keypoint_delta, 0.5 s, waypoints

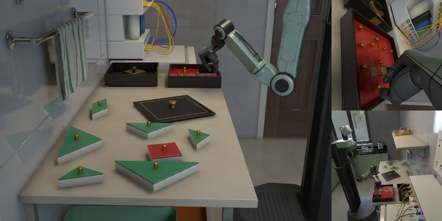R 224 459 1830, 29 91 29, -65 -3 76, 7, tips 20 37 148, 22 71 150, 8 54 76, -13 52 68. Base. Camera 1332, 0 34 94, 100 0 0

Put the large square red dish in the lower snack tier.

R448491355492506491467506503t500493500i499511500m500498511r500496512
